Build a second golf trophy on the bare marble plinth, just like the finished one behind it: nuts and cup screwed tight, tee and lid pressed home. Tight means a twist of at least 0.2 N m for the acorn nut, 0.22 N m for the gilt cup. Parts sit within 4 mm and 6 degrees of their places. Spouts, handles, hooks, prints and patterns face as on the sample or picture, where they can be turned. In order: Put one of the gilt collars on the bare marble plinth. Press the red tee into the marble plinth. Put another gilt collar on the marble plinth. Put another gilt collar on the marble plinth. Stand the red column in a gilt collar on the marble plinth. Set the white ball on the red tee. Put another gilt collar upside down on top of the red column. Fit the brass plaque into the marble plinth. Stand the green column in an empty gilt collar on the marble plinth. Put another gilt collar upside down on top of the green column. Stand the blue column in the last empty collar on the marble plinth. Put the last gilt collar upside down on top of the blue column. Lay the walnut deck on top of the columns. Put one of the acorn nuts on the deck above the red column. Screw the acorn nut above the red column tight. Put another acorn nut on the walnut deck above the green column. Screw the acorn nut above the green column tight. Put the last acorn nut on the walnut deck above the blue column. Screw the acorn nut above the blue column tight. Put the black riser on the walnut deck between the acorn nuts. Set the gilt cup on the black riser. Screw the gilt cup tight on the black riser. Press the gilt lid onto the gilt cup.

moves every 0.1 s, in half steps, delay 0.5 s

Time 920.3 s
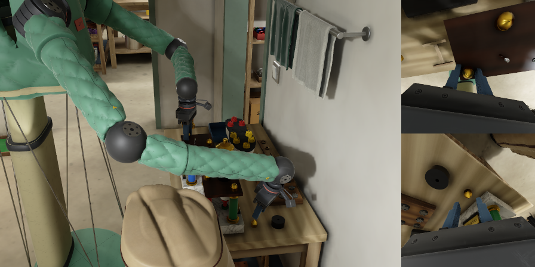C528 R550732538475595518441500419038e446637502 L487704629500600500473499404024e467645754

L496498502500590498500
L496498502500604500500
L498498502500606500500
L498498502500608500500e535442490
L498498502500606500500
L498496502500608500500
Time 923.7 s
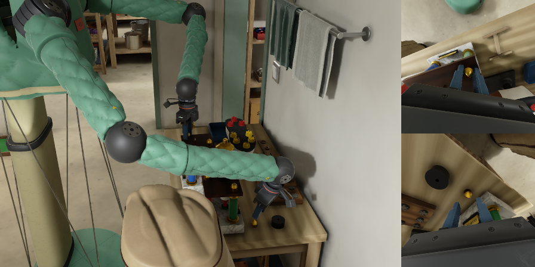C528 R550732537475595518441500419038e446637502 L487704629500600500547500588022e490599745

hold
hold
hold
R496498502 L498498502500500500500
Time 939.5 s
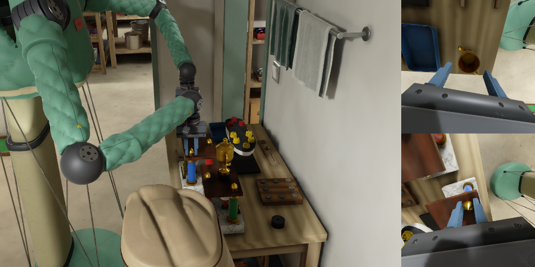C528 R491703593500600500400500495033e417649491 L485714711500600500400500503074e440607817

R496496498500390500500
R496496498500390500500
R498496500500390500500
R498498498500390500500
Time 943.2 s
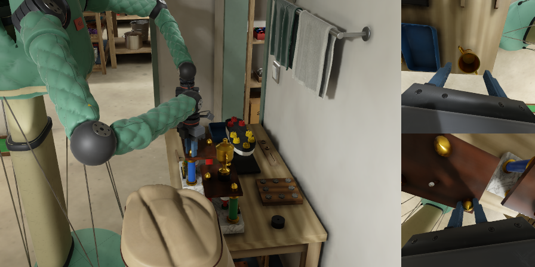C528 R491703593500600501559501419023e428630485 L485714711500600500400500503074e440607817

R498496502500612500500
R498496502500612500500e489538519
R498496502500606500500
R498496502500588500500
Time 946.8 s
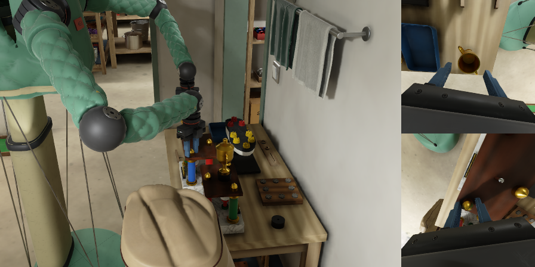C528 R492703593499600500568500574033e435619484 L485714711500600500400500503074e440607817

R498498500
hold
hold
hold
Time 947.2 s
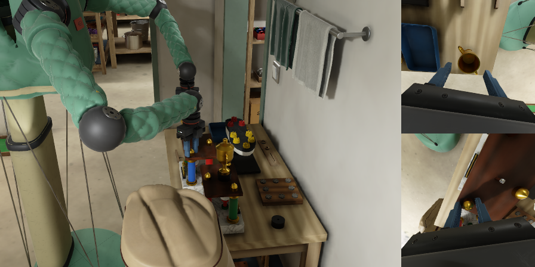C528 R491703593499600500567500574024e435618484 L485714710500600500400500503074e440607817

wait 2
R498498500500546500500
R498498500500592500500
R498498500500608500500e494522506
R498498500500610500500
R498498500500610500500
R498498500500610500500
R496498500500610500500
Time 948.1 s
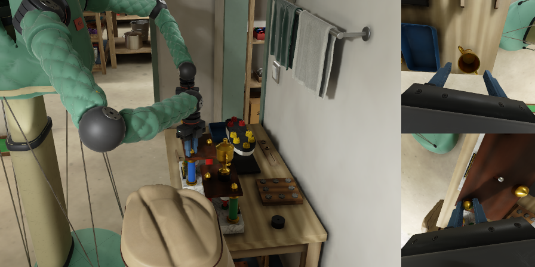C528 R491703593499600500583500556023e434621484 L485714711500600500400500503074e440607817

R496498500500610500500e495526510
R496498500500608500500
R496498502500612500500
R496498502500610500500
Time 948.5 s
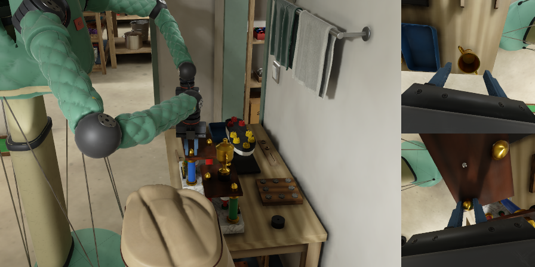C528 R491703593500600500597500478023e431626484 L485714711500600500400500503074e440607817

R496498502500608500500
R496498502500608500500e493532514
R498498502500608500500
R498498502500608500500
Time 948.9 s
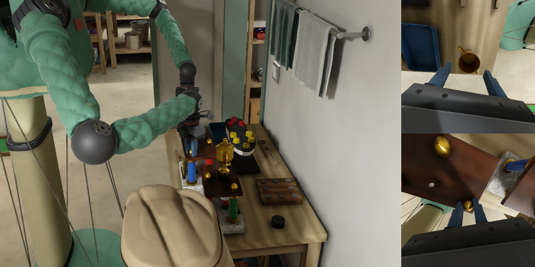C528 R491703593500600500549500413023e427631485 L485714711500600500400500503074e440607817

R498498502500610500500
R498498502500612500500e487538521
R498498502500606500500
R498498502500584500500
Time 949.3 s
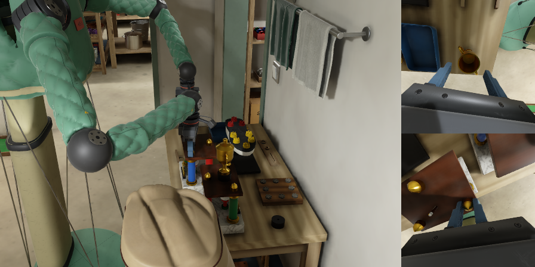C528 R491703593500600500479500402023e424636486 L485714710500600500400500503074e440607817

R498498502500562500510
R498498502500534500500
hold
R498498500500502500500
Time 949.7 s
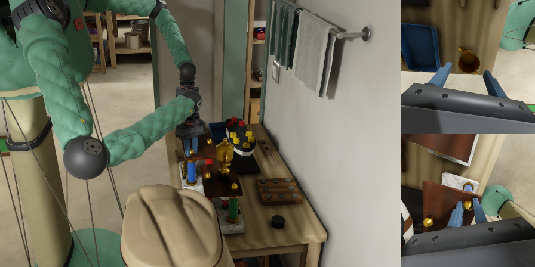C528 R491703593500600500409500458023e419645489 L485714710500600500400500503074e440607817

R498498500500492500500
R498498500500454500500e520482497
R496498500500412500500
R498496500500394500500
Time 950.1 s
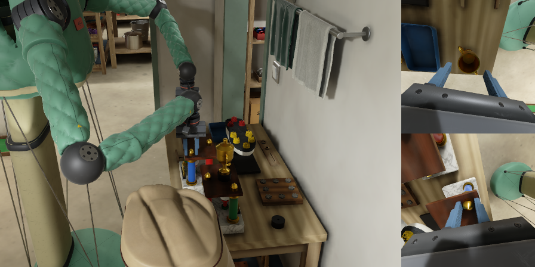C528 R491703593500600500400500495033e417649491 L485714711500600500400500503074e440607817

R498496498500392500500
R498496498500392500500
R496498500500392500500e528468494
R498498500500388500500
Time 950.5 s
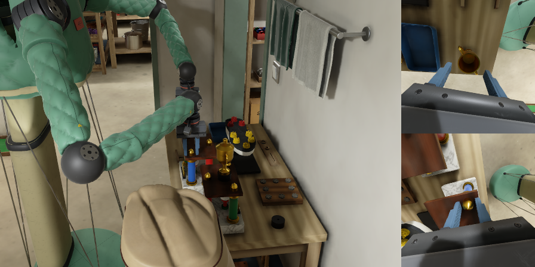C528 R491703593500600500402500481033e418647490 L485714711500600500400500503074e440607817

R498496498500392500500
R498496500500390502500
R498496500500390500500
R498498500500392500500e526474500
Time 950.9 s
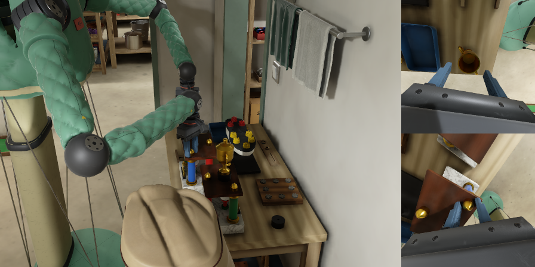C528 R491703593501600500455500411033e424637487 L485714711500600500400500503074e440607817

R498498500500388500500
R500496500500390500500
R498496500500390500500
R498498500500390500500
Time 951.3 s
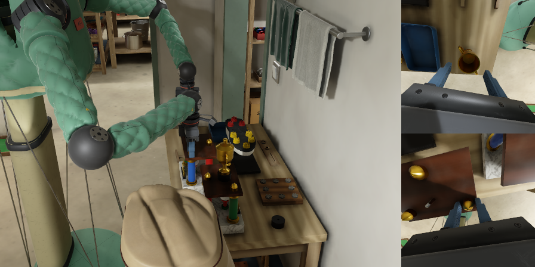C528 R491703593500600500535500406033e427631485 L485714711500600500400500503074e440607817

R498498500500390500500e524476505
R498496500500390500500
R498496500500392500500
R498498502500412500500
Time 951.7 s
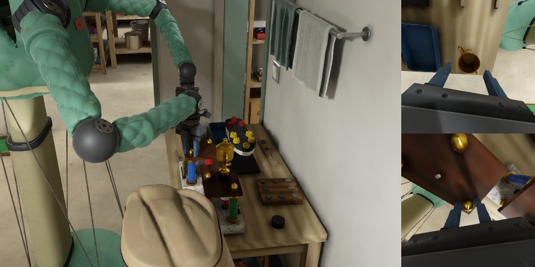C528 R491703593500600500593500463033e431625484 L485714711500600500400500503074e440607817

R498496502500438500500
R498496500500468500500
hold
hold
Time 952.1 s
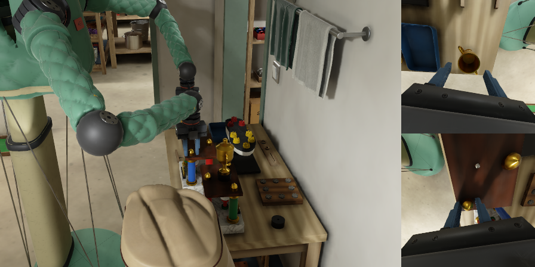C528 R491703593500600500594500533033e434621484 L485714710500600500400500503074e440607817

R498498500500500500467
hold
hold
hold
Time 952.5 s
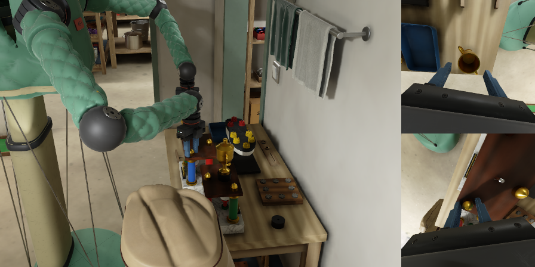C528 R492703593499600500568500574033e435618484 L485714711500600500400500503074e440607817

hold
hold
R496498502500546500500
R496498500500592500500e496520506
R496498500500610500500
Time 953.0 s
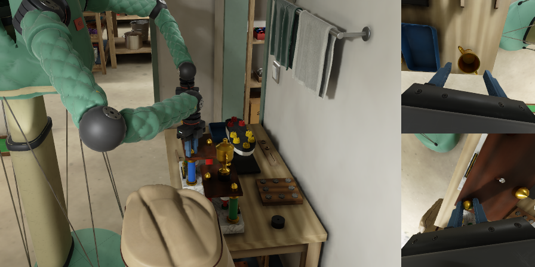C528 R492703593499600500567501574024e435618484 L485714710500600500400500503074e440607817

R496498500500610500500
R496498502500610500500
R496498502500608500500
R496498502500610500500e495526510
R496498502500612500500
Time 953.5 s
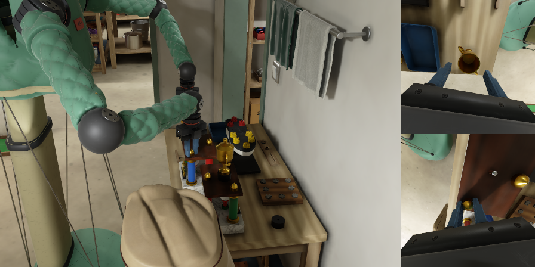C528 R491703593499600500588500548023e434620484 L485714710500600500400500503074e440607817

R496498502500610500500
R496498502500612500500
R498498502500608500500
R498498502500608500500e493530514
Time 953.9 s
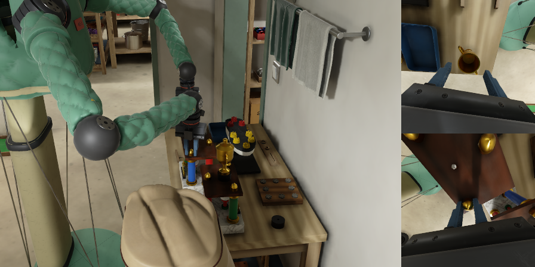C528 R491703593500600501591500459023e430627484 L485714710500600500400500503074e440607817

R498498502500610500500
R498498502500610500500
R498498502500612500500
R498498502500610500500e491536519
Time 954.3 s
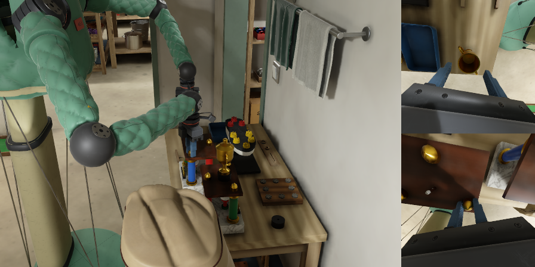C528 R491703593500600501531500405023e426633485 L485714710500600500400500503074e440607817

R498498502500612500500
R498498502500608500500
R498498502500586500500
R498498502500562500510e497524516
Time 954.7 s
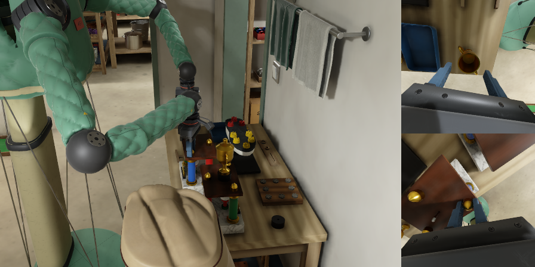C528 R491703593501600500460500408023e423638487 L485714710500600500400500503074e440607817

R498498502500534500500
hold
hold
R498498500500492500500
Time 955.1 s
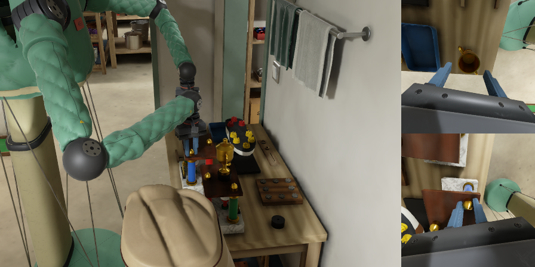C528 R491703593501600500403500474023e418647490 L485714710500600500400500503074e440607817

R496498500500454500500
R496496498500412500500
R498496498500390500500
R498496498500386500500e532462492
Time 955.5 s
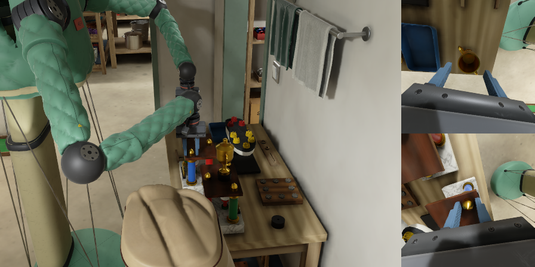C528 R491703593500600499400500496033e418648491 L485714710500600500400500503074e440607817

R498498500500390500500
R498498500500390500500
R498498498500390500500
R496496498500388502500
